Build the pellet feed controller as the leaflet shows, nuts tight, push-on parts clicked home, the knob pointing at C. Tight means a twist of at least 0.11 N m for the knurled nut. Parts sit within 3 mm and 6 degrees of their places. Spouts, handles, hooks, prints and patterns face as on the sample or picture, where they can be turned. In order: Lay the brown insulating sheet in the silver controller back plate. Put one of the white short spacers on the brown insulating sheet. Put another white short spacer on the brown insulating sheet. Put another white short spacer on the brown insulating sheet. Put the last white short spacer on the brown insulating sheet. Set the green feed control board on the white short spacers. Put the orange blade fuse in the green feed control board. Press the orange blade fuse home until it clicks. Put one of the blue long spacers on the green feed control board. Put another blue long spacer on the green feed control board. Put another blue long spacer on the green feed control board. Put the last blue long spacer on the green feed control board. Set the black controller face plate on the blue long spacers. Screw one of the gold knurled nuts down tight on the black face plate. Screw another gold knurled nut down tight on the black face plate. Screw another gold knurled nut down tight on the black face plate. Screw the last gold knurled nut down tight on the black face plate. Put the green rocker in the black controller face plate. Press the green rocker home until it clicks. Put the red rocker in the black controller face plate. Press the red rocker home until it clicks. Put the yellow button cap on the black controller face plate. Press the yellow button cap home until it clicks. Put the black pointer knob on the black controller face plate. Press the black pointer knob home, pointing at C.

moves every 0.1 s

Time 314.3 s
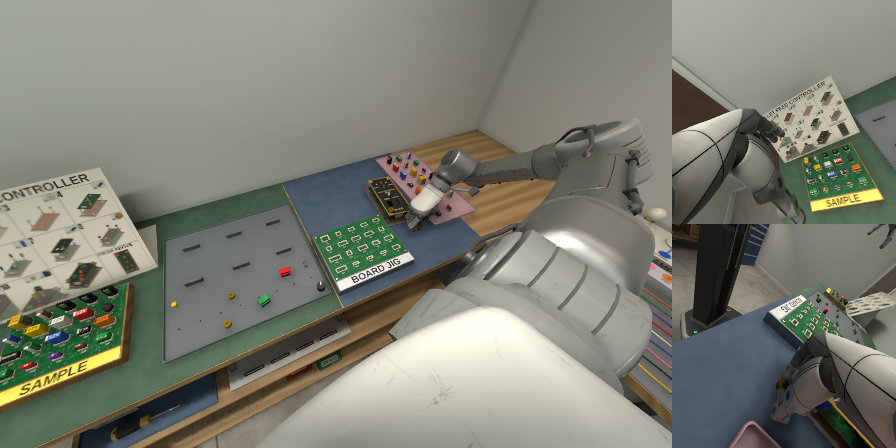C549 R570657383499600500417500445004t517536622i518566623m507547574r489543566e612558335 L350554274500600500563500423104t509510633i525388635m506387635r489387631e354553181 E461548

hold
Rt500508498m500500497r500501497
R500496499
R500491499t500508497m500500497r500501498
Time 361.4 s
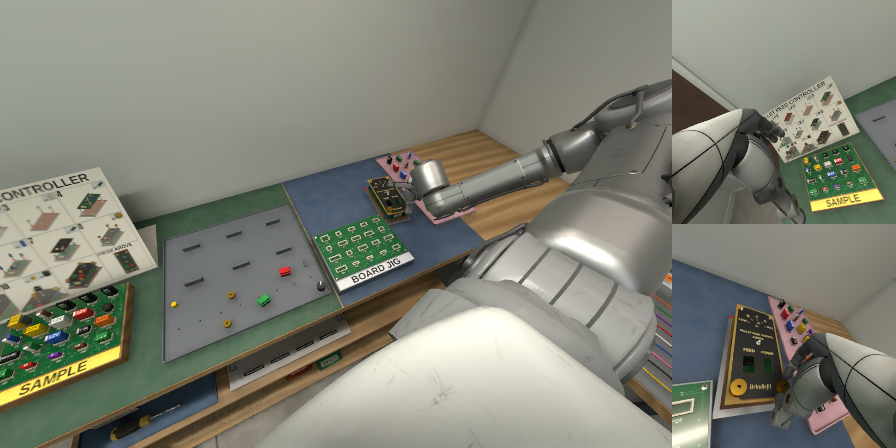C549 R561644396500600500526500596014t516529622i518572624m507547571r489545563e615541332 L350554274500600500563500423104t509510633i525388635m506387635r489387631e354553181 E461548

R500499499500497500500m500500507r500498507
R501498500500483500500i500499500m500501505r500499505
R501498500500467500500m500501504
R501498500500459500500r500500502
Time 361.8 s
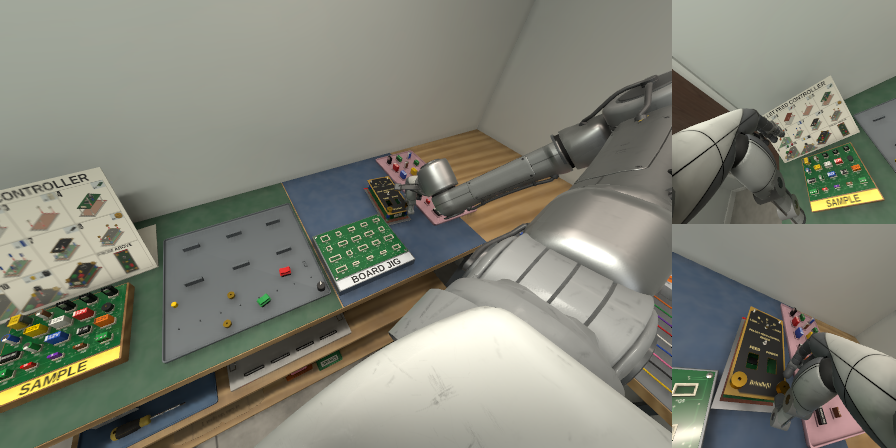C549 R561644396500600500502500600014t516529622i518572624m507547579r489543570e616536330 L350554274500600500563500423104t509510633i525388635m506387635r489387631e354553181 E461548

R501498499500460501500
R502499498500475501500
hold
hold
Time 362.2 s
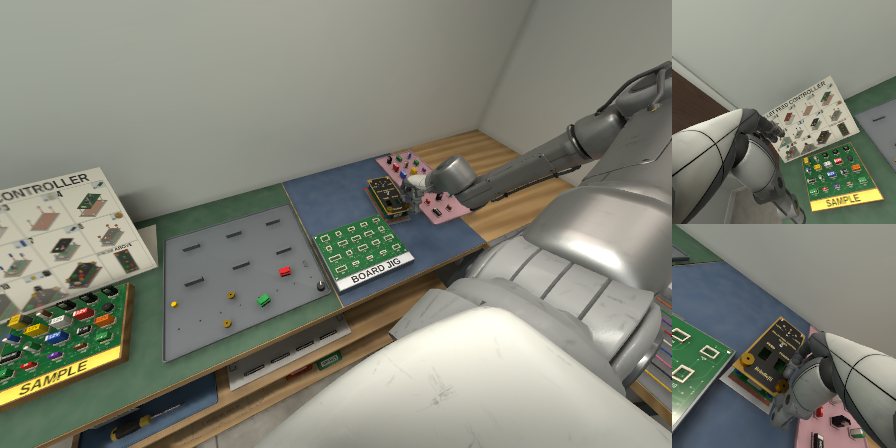C549 R561644396500600500465500594014t516529622i518572623m507547580r489543571e615532329 L350554275500600500563500423104t509510633i525388635m506387635r489387631e354553181 E461548

hold
R500498498500499500500
hold
Rt501504500i501497500
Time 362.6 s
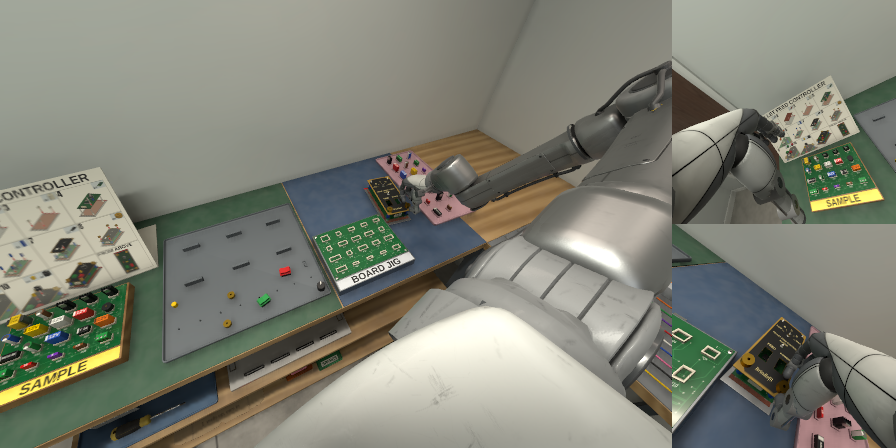C549 R561644396500600500464500593014t516529622i518572623m507547580r489543571e616532329 L350554275500600500563500423104t509510633i525388635m506387635r489387631e354553181 E461548

Rt501505500i501495500
Rt501505500
Rt501505500i500495500
Rt500500499i500495500
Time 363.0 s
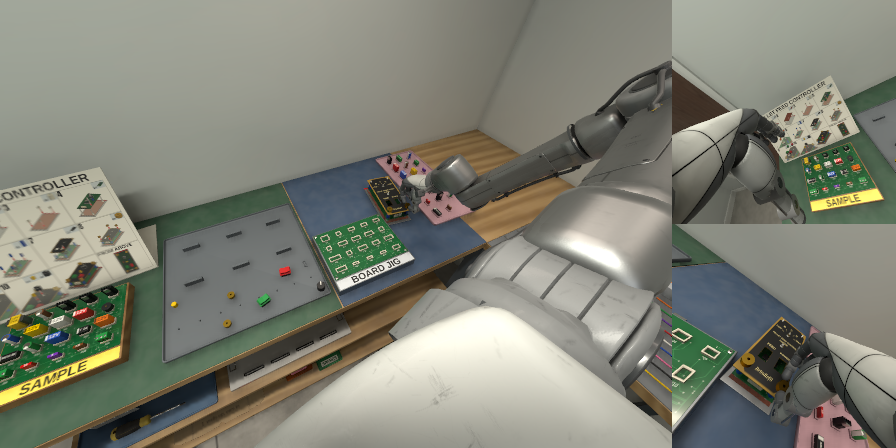C549 R561644396500600500464500593007t517533623i519568624m507547580r489543571e615532329 L350554275500600500563500423104t509510633i525388635m506387635r489387631e354553181 E461548

Ri500495500
Rt500502499i500499499
Rt501510498i501494497m500500499r500501499
Rt502517495i503488493m500500496r500500497
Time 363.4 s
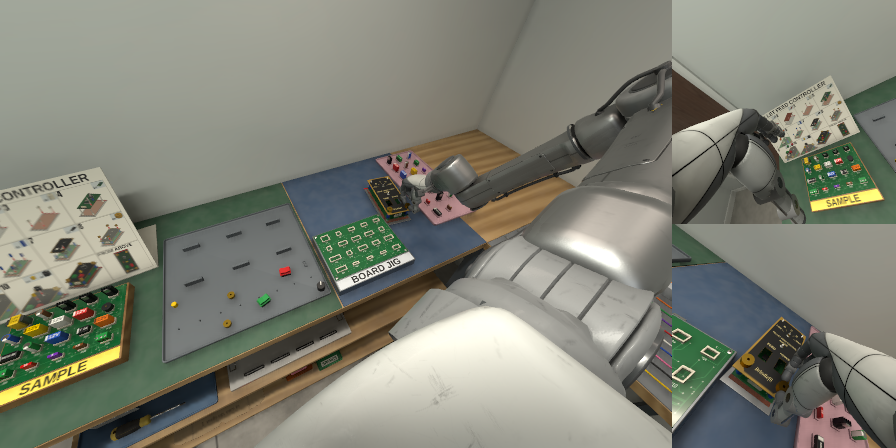C549 R561644396500600500464500593006t517534622i519565623m507547580r489543571e616532329 L350554275500600500563500423104t509510633i525388635m506387635r489387631e354553181 E461548

Rt502521493i503484492
Rt502519493m500500497r500500497
Rt502519493m500500497r500500497
Rt502518493i503484492m500500497r500500497
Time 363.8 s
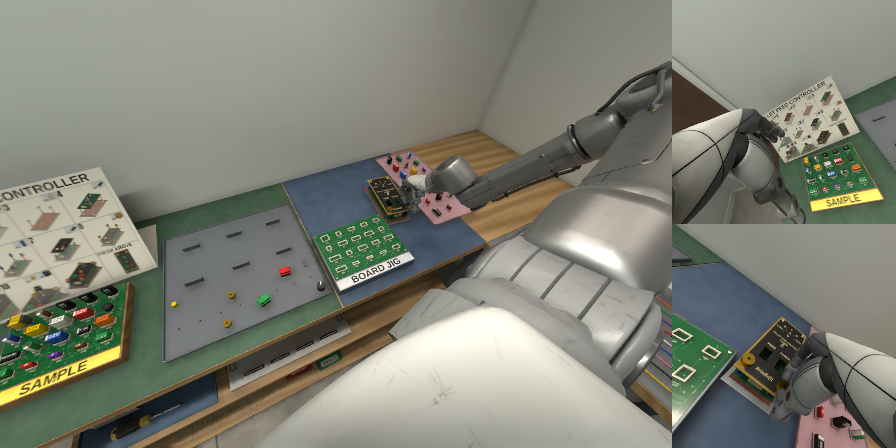C549 R561644396500600500464500593004t517536622i519564623m507547575r489543567e615532329 L350554275500600500563500423104t509510633i525388635m506387635r489387631e354553181 E461548

Rt502519493m500500497r500500497
R501498499500506500500t502519493m500500497r500501497
R500498499500517500500t502519493m500500497r500501497
R500498499500524500500t502519493m500500497r500501497
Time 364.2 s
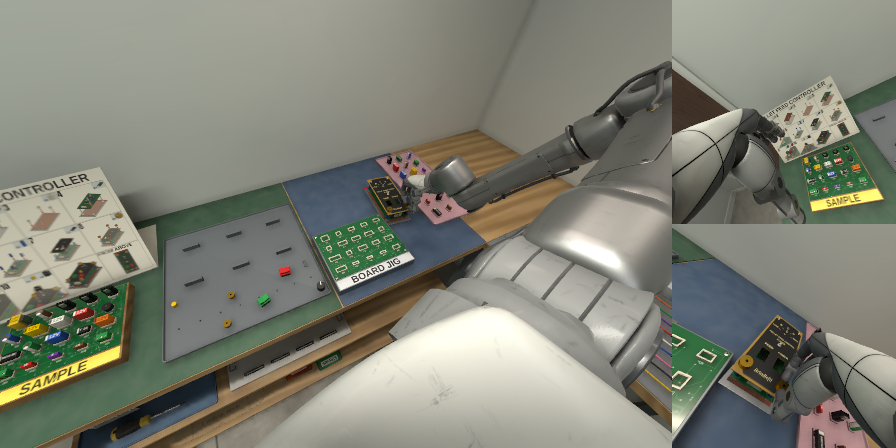C549 R561644396500600500475500597004t517535622i519564623m507547571r489544563e615533330 L350554275500600500563500423104t509510633i525388635m506387635r489387631e354553181 E461548

R500498498500526500500t502519493m500501497
R500499498500526500500t502519493r500501498
R500499498500527499500t502519492m500501498
R499498498500527499500t502519493r500502499
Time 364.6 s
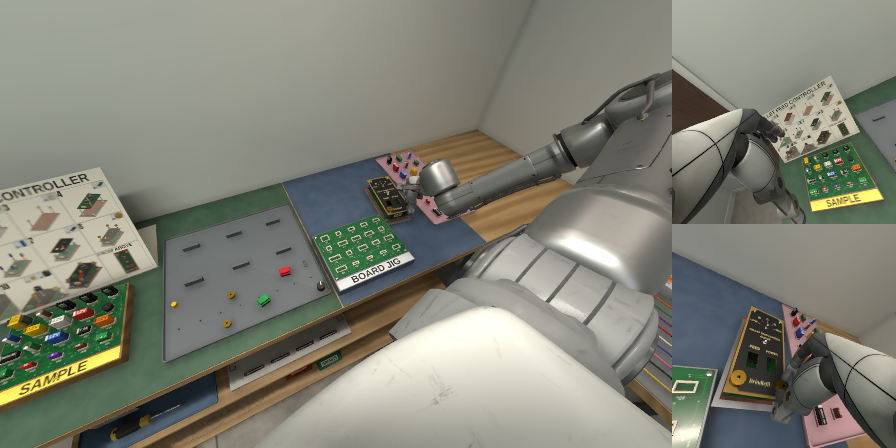C549 R561644396499600500513500599004t517535622i519564623m507548568r489545561e616538331 L350554275500600500563500423104t509510633i525388635m506387635r489387631e354553181 E461548

R499499498500527499500t502520493e497522508
R501499498500521499500t502519493
R501499498500510499500t502519492
Rt502519493
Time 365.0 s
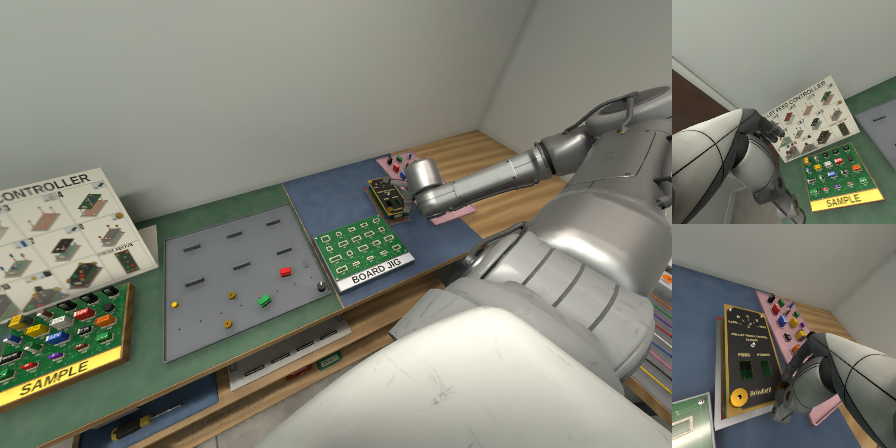C549 R561644396500600500540500592004t517536622i519564623m507548568r489547560e615545333 L351555274500600500563500423104t509510633i525388635m506387635r489387631e355553180 E461548

R502500498500501500500t502519493
Rt502519493
R502499498500505500500t502519493
R502500498500513500500t502519493
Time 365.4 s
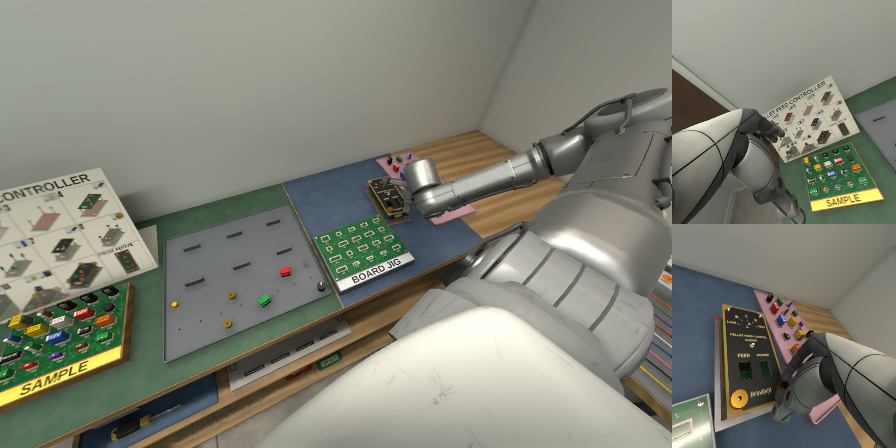C549 R561644396500600500543500590004t517536622i519564623m507548568r489547560e615546333 L351555274500600500563500423104t509510633i525388635m506387635r489387631e355553181 E461548

R501500498500519500500t502519493
R501500498500521500500t502519493
R502500497500521500500t502519492
R502500497500521500500t502519492
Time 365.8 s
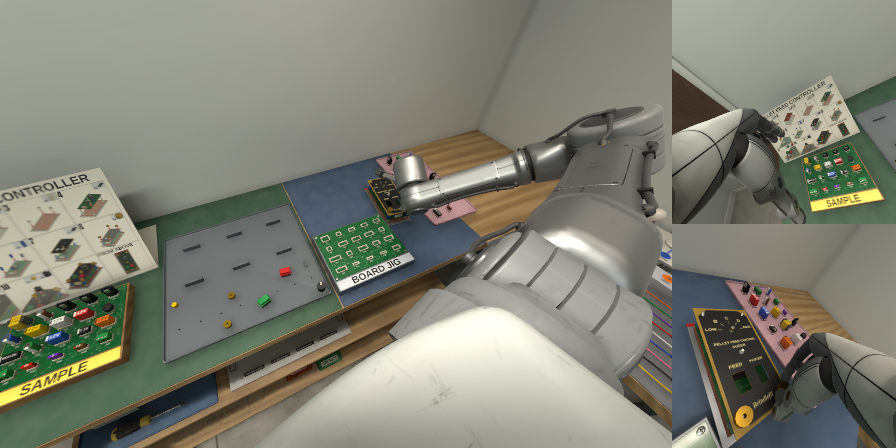C549 R561644396500600500567500574004t517536623i519564623m507548568r489547560e613553335 L351555274500600500563500423104t509510633i525388635m506387635r489387631e355553180 E461548

R501500497500516500500t502519492
R501500498500508500500t502519492
Rt502519492
Rt502519493
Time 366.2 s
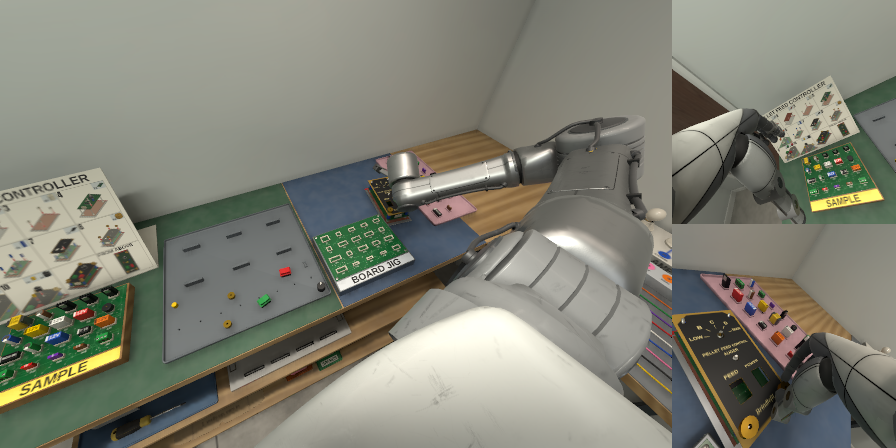C549 R561644396500600500577500564004t517536622i519564623m507548568r489547560e611557337 L351555274500600500563500423104t509510633i525388635m506387635r489387631e355553180 E461548

Rt502519492
Rt501510496i501492496
Rt500500499i500499500
Rt500499500i500501500
hold
